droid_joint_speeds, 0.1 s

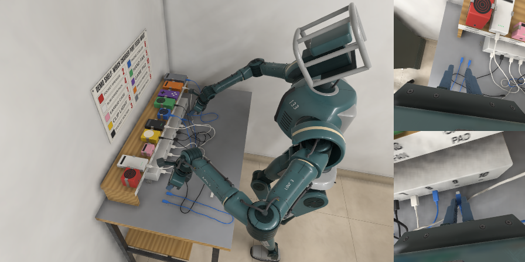R joints 62 45 -86 77 48 -47 49, 610 -293 31, 53 -1 -85, -1 -100 1, 11. L joints 81 64 -84 104 69 -70 43, 534 322 204, 43 0 -90, 0 -100 0, 28. Torso joints 425. Base. Camera 297 844 1060, 17 -69 -71, -97 -23 -1

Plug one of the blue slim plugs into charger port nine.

[0.03, -0.01, 0.01, -0.14, 0.16, 0.15, -0.29, 1.00, 0.00, 0.00, 0.00, 0.00, 0.00, 0.00, 0.00, 0.75, 0.000, 0.000, 0.000, 0.00]
